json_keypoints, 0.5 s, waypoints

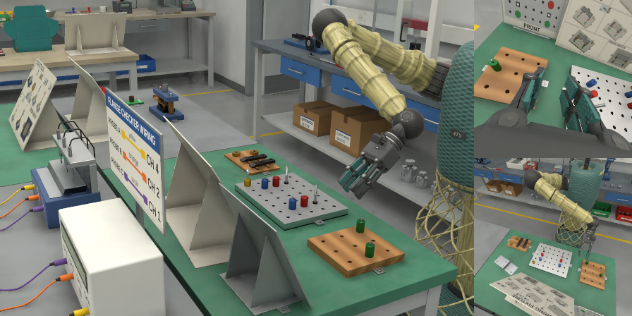R 769 120 136, 76 -4 -65, -6 -100 -1, 40. Camera 1745 1141 753, -48 -80 -37, -86 51 1
{"arm": {"points": [677.5, 124.8, 213.9, 770.5, 149.6, 136.3, 766.9, 90.2, 135.8]}}

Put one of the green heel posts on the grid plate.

{"arm": {"points": [673.1, 176.7, 187.7, 765.4, 201.8, 109.3, 761.7, 142.3, 108.6]}}
